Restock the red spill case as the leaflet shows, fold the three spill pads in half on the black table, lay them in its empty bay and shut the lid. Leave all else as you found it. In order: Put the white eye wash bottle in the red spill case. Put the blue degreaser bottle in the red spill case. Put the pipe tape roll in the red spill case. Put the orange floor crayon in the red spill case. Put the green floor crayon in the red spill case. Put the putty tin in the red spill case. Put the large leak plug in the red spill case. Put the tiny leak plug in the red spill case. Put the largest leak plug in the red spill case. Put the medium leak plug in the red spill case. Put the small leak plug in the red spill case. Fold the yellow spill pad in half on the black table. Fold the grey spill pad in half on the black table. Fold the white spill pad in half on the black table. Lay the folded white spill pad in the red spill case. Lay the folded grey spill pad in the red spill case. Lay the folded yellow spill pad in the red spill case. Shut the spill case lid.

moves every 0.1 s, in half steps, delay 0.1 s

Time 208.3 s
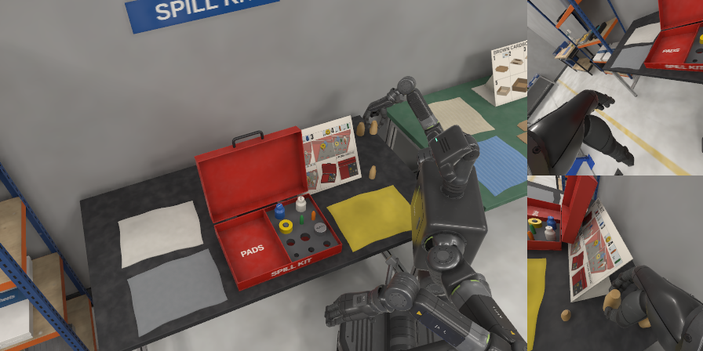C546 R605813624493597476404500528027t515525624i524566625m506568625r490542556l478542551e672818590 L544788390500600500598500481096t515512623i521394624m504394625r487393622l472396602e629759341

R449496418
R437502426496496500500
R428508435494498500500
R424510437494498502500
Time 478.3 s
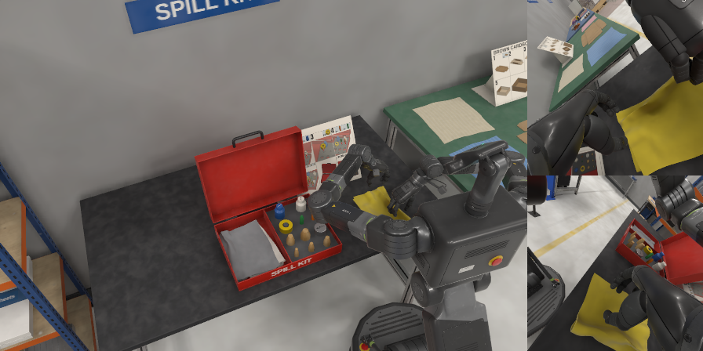C546 R623849532497600498407496462042t515518624i524576625m506575625r490540566l478539560e723804545 L606849573496600498407496463047t515484625i524422625m506422625r490460566l478461559e539803504

R541542517498500504500 L537542519499500502500
R532548512 L531548514
R524552509 L522550510
R514550502 L513548506502500501500
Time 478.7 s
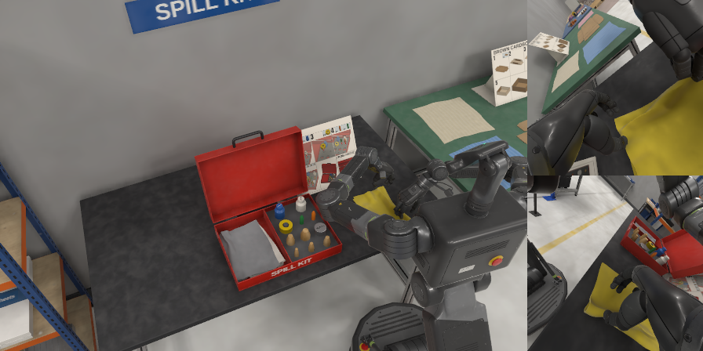C546 R629857535495600497408494462042t515518624i524576625m506575625r490540566l478539560e730807541 L612857576495600497407495463047t515484625i524422625m506422625r490460566l478461559e547807508

R508544502 L505542502
R503534499 L503534499e509510500
R503524499 L503524499
R501512498 L500512500
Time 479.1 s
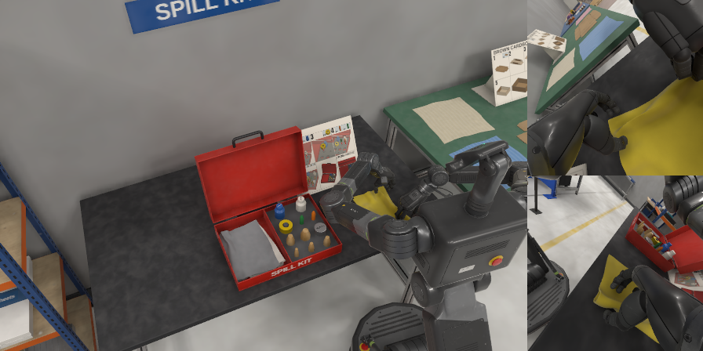C546 R631866536495600497407495462042t515518624i524576625m506575625r490540566l478539560e730810539 L613866577495600498407495463047t515484625i524422625m506422625r490460566l478461559e549810508

hold
hold
hold
hold
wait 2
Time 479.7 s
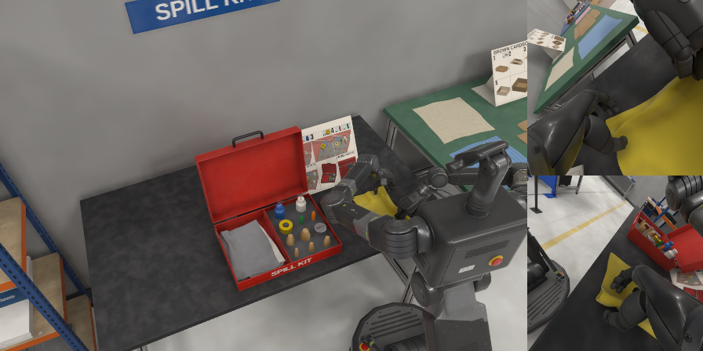C546 R631866536495600498407495462042t515518624i524576625m506575625r490540566l478539560e730810539 L613867577495600498407495463047t515484625i524422625m506422625r490460566l478461559e549810508

R498498499
hold
hold
R499498497
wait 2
R499500497 L499500497
R499502497 L499502497
R499504497 L499504497
R499506497 L499504497
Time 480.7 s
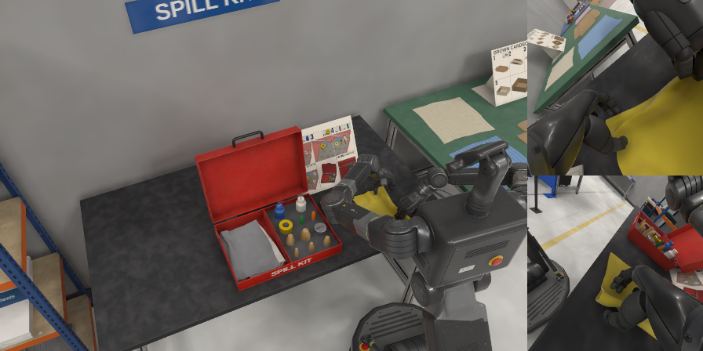C546 R631867536495600498407495462042t515518624i524576625m506575625r490540566l478539560e730811539 L613867577495600498407495463047t515484625i524422625m506422625r490460566l478461559e549810508

R499506497 L501504498
R499506497 L501504498
R501506498 L499504497
R501506498 L499504497
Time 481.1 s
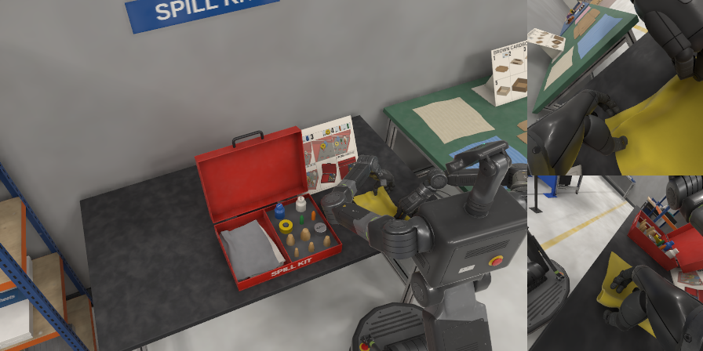C546 R630868536495600498408494462042t515518624i524575625m506575625r490540566l478539560e730811538 L613868577495600498407495463047t515484625i524422625m506422625r490460566l478461559e550811507

hold
Rm500501501
Rt500499501
hold
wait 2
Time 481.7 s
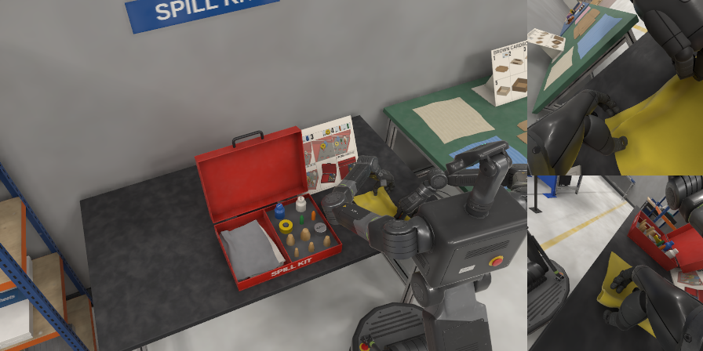C546 R630868536495600498407494462042t515519625i524576625m506576625r490540566l478539560e730811538 L613868577495600498407495463047t515485624i524422625m506422625r490460566l478461559e550811507

Rt500505500i500496500m500495500 Lt500494500i500505500m500504500
R498504499503502499500
Rt500506500i500495500m500495500 L497504497501500498500m500504500
R497504497t500506500i500495500m500494500 Lt500494500i500505500m500504500
R499504497501500498500t500506500i500495500m500494500 L497504497499500497500i500505500m500504500
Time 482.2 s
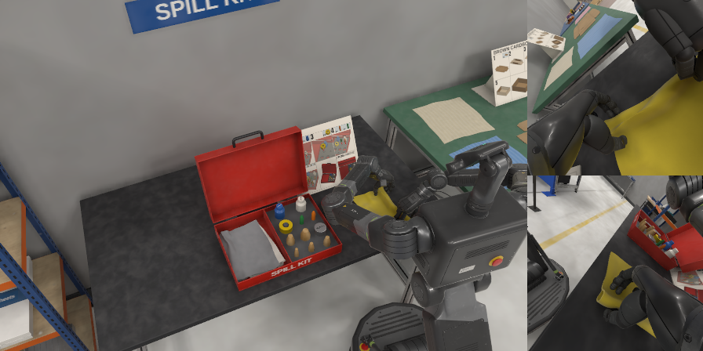C546 R630868535495600499407495463034t515523625i524572625m506571626r490540566l478539560e730811539 L613868577496600499407496463040t514482625i524427625m506426625r490460566l478461559e549811507

R498504499t500506500i500495500m500494500 Lt501495500i500505500m500504500
Rt500506499i500495500m500494499 L498502499t501494500i500505500m500504501
R501504498t500506500i499495500m500494500 Lt501494500i500505500m500504501
Ri499494500m500494500 L498504499501500498500t501493499i500505500m500505500
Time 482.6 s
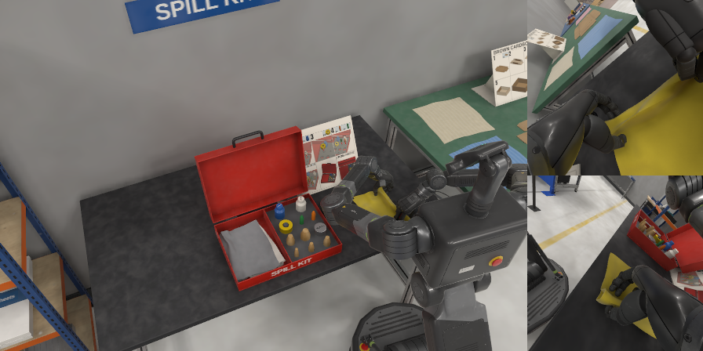C546 R629868535495600499407495463022t515530624i524569626m506565626r490540566l478539560e729811539 L612868577496600498407496463032t514480625i524433626m506431626r490460566l478461559e549811507

R501506498t500503500i499493500m500495500 L499504497t501497499i500506500m500506499
Rt500505500i500493500m500494500 L499504497i500506500m500506499
R502506501t500505499i500498499m500494499 L499502497i500506500m500505500
R502506501t500505500m500494500 Lt501499500i500506500m500504500
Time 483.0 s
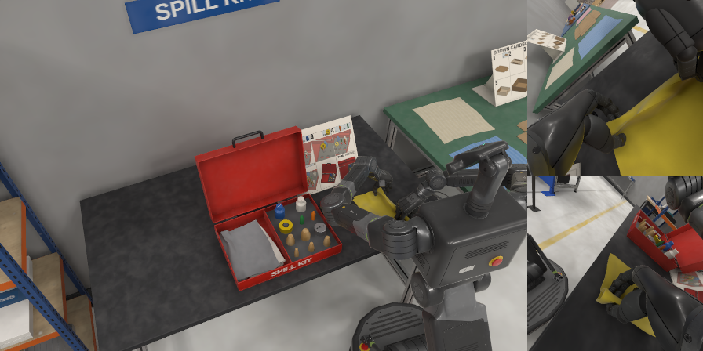C546 R629868535495600499407495463014t515534625i524566627m506559626r490540566l478539560e729811539 L612868577496600498407496463025t514479624i524439626m506437625r490460566l478461559e549811507

R503506499t500505500m500494499 Li500506500m500504500
R501504498m500494500 L499504497i500506500m500505500
R501504498t500505500m500494499 Li500506499m500505500
Rt500506500m500499499 Li500507499m500505500
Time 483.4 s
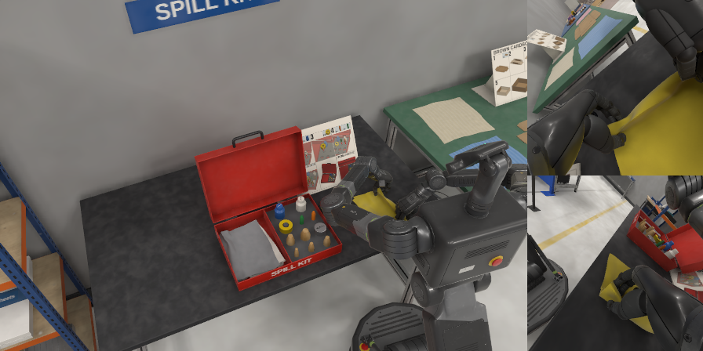C546 R628868535495600499407495463007t515538625i524566625m507554626r490540566l478539560e728812539 L612868577497600498407496463019t514479624i524447626m506443625r490460566l478461559e549811507

Rt500507499 Li500506499m500505500
Rt500507499 L498502499i499505499m500505500
Rt500505498i500499500m499496499 Lm500505500
Rt501511495i499495499m499493497r500500498l501500498 Lm500505500
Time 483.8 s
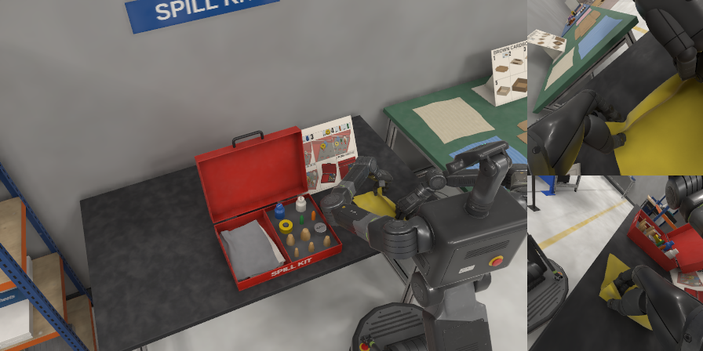C546 R629868535495600499407495463005t515541626i524566625m507556626r490540566l478539560e728812539 L612868577496600498407496463013t515479624i524452625m506449626r490460566l478461559e549811507

Rt501517493i499492498m499490496r500500497l501500497 L499504497t500495500i499500500m500501499
Rt502519492i499492498m499490495 Lt501488499i499503499m500503498r500500499
Rr500500497l501500497 Lt501482496i498507497m499505496r500500497l501500497
Rr500500497 Lt502478495i497509496m499508496
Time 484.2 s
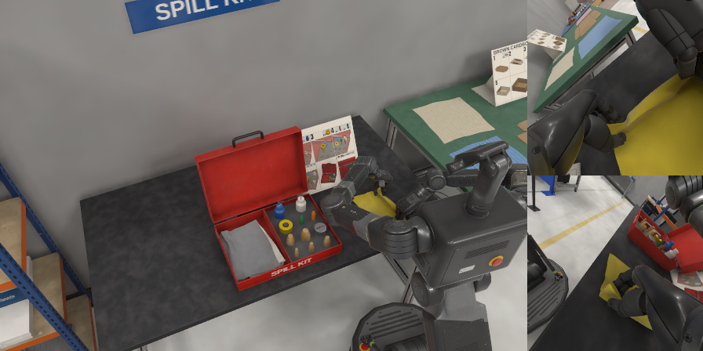C546 R628868535496600499407495463000t515543624i523562624m506555625r490540563l479539557e728812539 L612868576496600498407496463008t514475624i523453625m506451624r490460565l478461559e549811506

Rl500500498 Lt502479494m499508496r500500497
Rr500500497l500500498 L500502500t503481495m500507497r500500497l501499498
R500506500l500500498 Lr500500497l501499498
Rr500501497l500501498 Lr500500497l500500498
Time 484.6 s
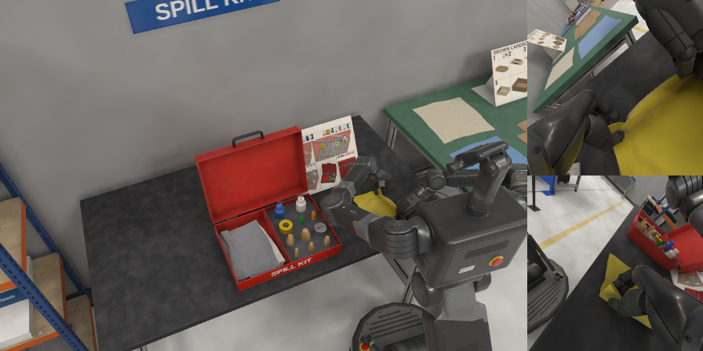C546 R628868535495600499407495463000t515543624i523562624m505555625r490540560l479539554e728812539 L612868576496600498407496463005t514473624i522453625m506453624r490460562l479460555e549811507

Rl500501498 Lt503481495m499507497r500500497l500500498
Rr500501498l500501498 Ll500500498
Lr500499497l500499498
Rr499501499l500501499 Lt503480495i498509496m498508496l500499498
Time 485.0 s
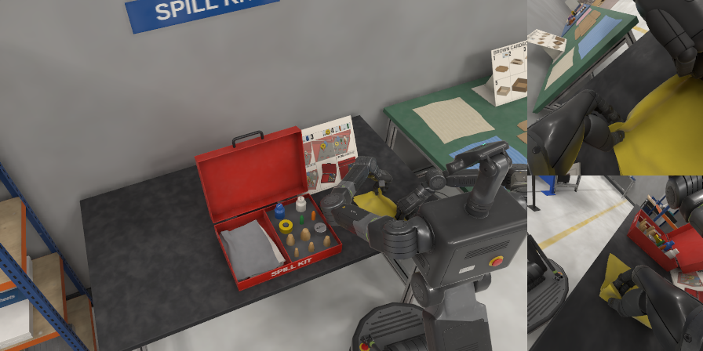C546 R628868535495600499407495463000t515543624i523562624m505555625r490541557l479540552e728812539 L612868577497600498407496463004t514473624i522453625m507453625r490460559l479460553e549811507

R501504498
R501500498r499501499l500501499 L499498497r499499499l500499499
R498494499r500501499 L496492498
R496484498 L493484497
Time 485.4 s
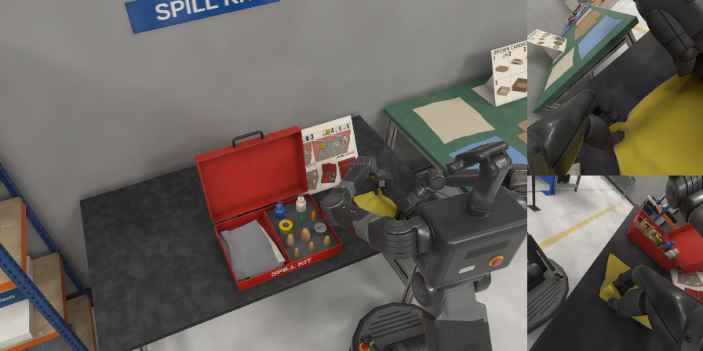C546 R628868535496600499407495463000t515543624i523561624m505555625r490542557l478542551e728812539 L612868576497600498407496463004t514473624i523453625m503454624r490459557l478458551e548811506

R494474495r500501499 L493476497r500499499
R492464494 L492466494
R492458494 L492460494r500498499
R492456494r500501500 L489458495
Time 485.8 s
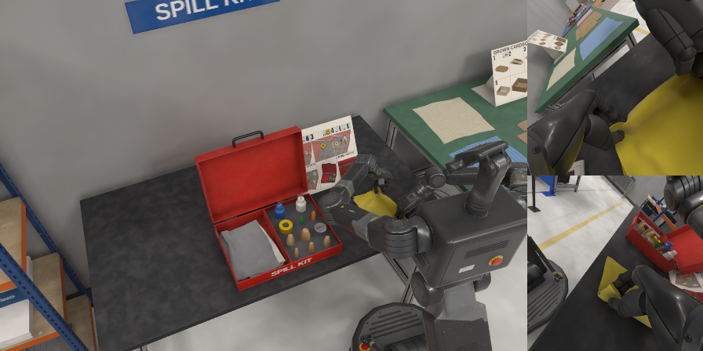C546 R627862535496600499407496463000t516544624i523561624m505555625r490543556l478542551e727810541 L610863576497600499407496463004t514473624i523453625m503454624r490458556l478458551e546809506

R492456494 L491458496
R493454497501498498500 L491456496
R493454497 L491456496
R493454497500498496500 L491458496501500498500
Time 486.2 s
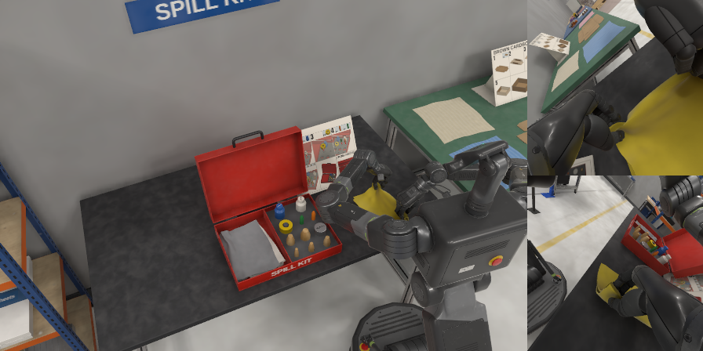C546 R626855534496600499407496463000t516544624i523561624m505555625r490543556l478542551e726806543 L609856575497600499407496463004t514473624i523453625m503454624r490457556l478458551e543806506

R494456495 L493458497501498498500
R493454497 L493458497501498498500
R495456498501498498500 L493458497
R495456498 L493458497501500498500
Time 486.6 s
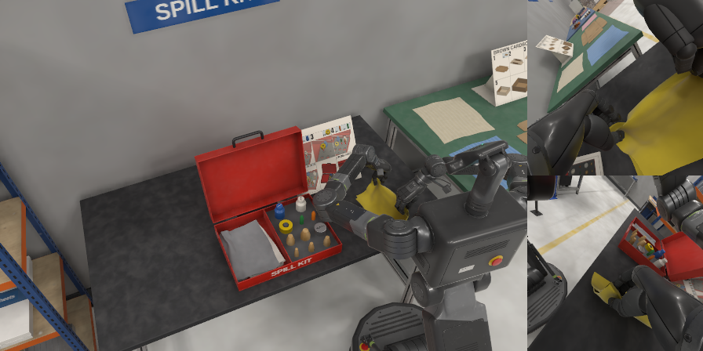C546 R625845534498600499408498462000t516544624i523561624m505555625r490543556l478542551e724803545 L607847575498600499408498462004t514473624i523453625m503454624r490457556l478458551e541803506

R495456496501498498500 L493458497501498498500
R495454498501498498500 L494458495e487478500
R495454498502498496500 L494458495501498498500
R497456501e487470514 L493458497
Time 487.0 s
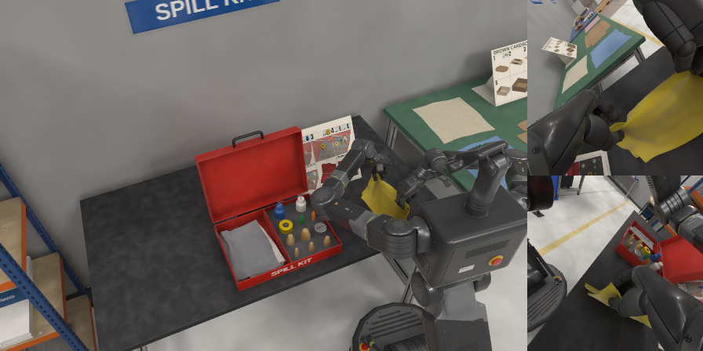C546 R624838534499600500408499461000t516544624i523561624m505555625r490543556l478542551e721799548 L606840575499600499408499461004t514473624i523453625m503454624r490457556l478458551e538799506

R501458503501498498500 L495458498
R505460509499496497500 L497458503501498498500
R509464515498494499500 L499460506
R511466518500492500500 L500462509501496498500
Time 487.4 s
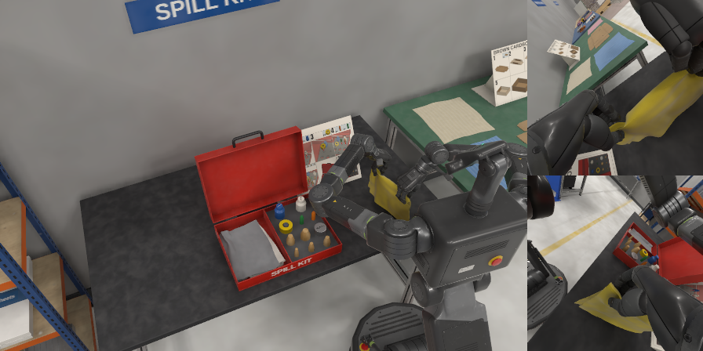C546 R624830535501600500409501459000t516544624i523561624m505555625r490543556l478542551e720794549 L605833575500600500408500460003t513472624i523453625m503454624r490457556l478458551e538796506

R514468522500494500500 L503464512500494500500
R517468525500494500500 L506464516500492500500
R517468525500494500500 L509466519500492500500
R517468525500492500500 L508464521500492500500
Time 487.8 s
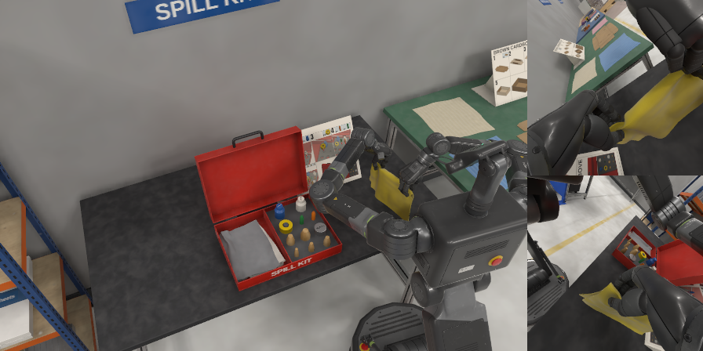C546 R627824540501600500411500454000t516544624i523561624m505555625r490543556l478542551e722792550 L606825578500600500410500456003t513472624i523453625m503454624r490457556l478458551e539793508

R517468525500492500500 L510466522500492500500
R517470525501492498500 L508466521500492500500
R516468527501492498500 L508466521500492500500
R516468527500492500500 L508466521502492501500
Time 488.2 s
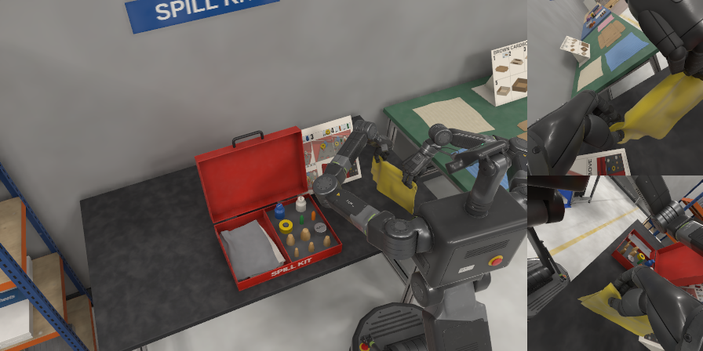C546 R630819545501600500413501450000t516544624i523561624m505555625r490543556l478542551e723789550 L607820582500600499412500452003t513472624i523453625m503454624r490457556l478458551e543789512

R517468525500494500500 L507466523502492501500
R517470525500494500500 L510466522502492501500
R517468525501494498500 L510466522500492500500
R517468525500492500500 L508466521500492500500
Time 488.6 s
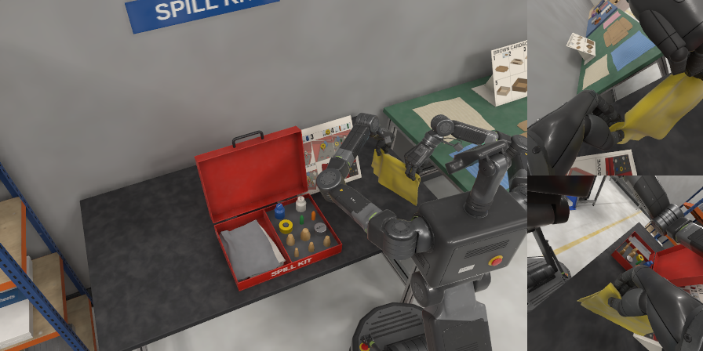C546 R633813551501600500416500446000t516544624i523561624m505555625r490543556l478542551e723786550 L609814587500600500415500447003t513472624i523453625m503454624r490457556l478458551e546785515

R515468525500492500500 L507466523500492500500
R515470525500492500500 L508464521501492498500
R515468525501494498500 L508466521501492498500
R514472522501494498500 L507468519502492501500
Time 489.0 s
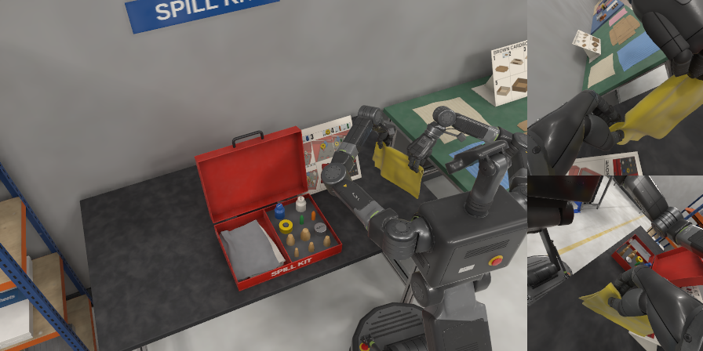C546 R636807556501600500419500442000t516544624i523561624m505555625r490543556l478542551e722784551 L610808592500600500418500443003t513472624i523453625m503454624r490457556l478458551e551781517

R512476517500494500500 L506474516502494501500e517474510
R509482513 L504480511
R507486510502498501500 L501484507500498500500
R503492503 L499492502500498500500
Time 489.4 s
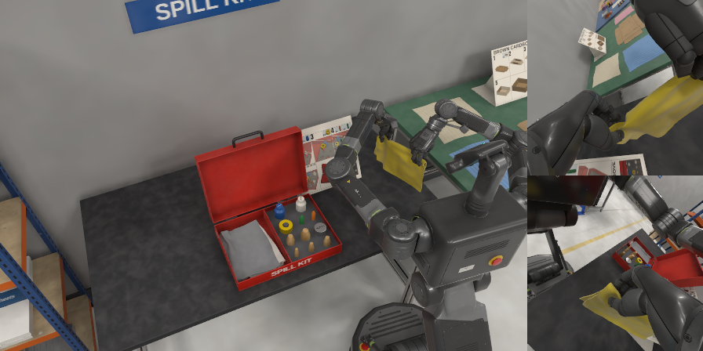C546 R639803560500600500420500440000t516544624i523561624m505555625r490543556l478542551e722782551 L612804595500600500420500440003t513472624i523453625m503454624r490457556l478458551e553777519

hold
hold
hold
hold
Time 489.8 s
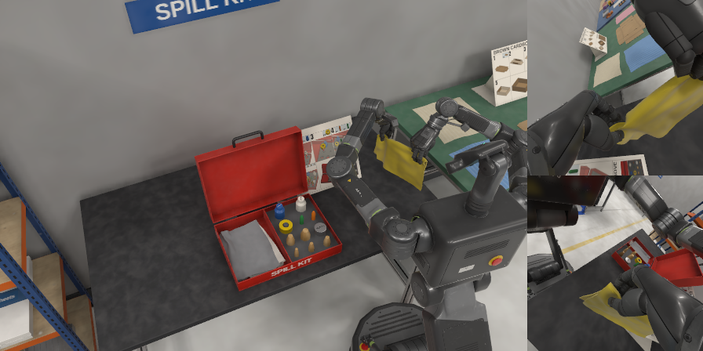C546 R639803560501600500420501439000t516544624i523561624m505555625r490543556l478542551e722782551 L612803596500600500420500439003t513472624i523453625m503454624r490457556l478458551e553777519

hold
hold
L497498497
hold
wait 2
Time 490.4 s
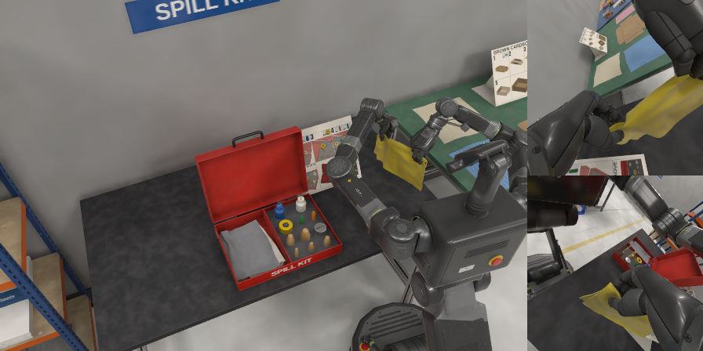C546 R639803560501600500420501439000t516544624i523561624m505555625r490543556l478542551e722782551 L611803596500600500420500439003t513472624i523453625m503454624r490457556l478458551e553777519

R500498496
hold
hold
R499498497 B499503499
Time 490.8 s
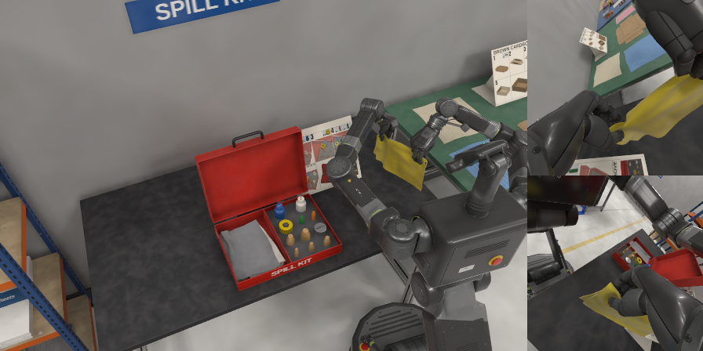C546 R639803560501600500420501439000t516544624i523561624m505555625r490543556l478542551e722782551 L611803596500600500420500439003t513472624i523453625m503454624r490457556l478458551e553777519

B498508498
B496515497
B494522496
B492528494
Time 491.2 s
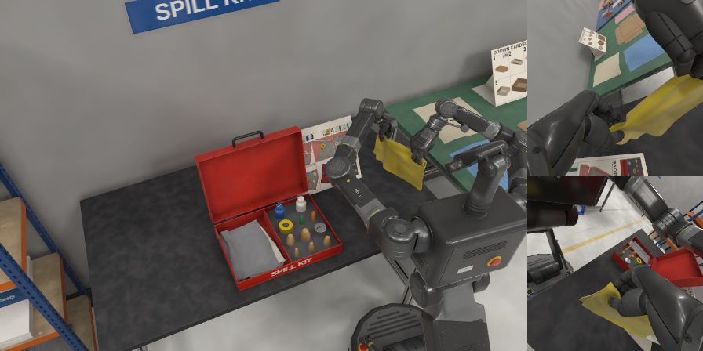C546 R635803558500600500420500440000t516544624i523561624m505555625r490543556l478542551e718782548 L608803593500600500420500440003t513472624i523453625m503454624r490457556l478458551e548777516

B491534493
B490538492
B488544490
B487549489
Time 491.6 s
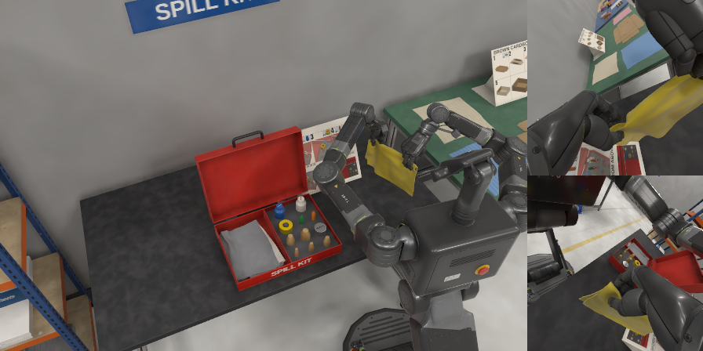C546 R623803549500600500419501442000t516544624i523561624m505555625r490543556l478542551e706782538 L597803586500600500419500442003t513472624i523453625m503454624r490457556l478458551e536777510

B486554488
B485558488
B483562487
B482565486
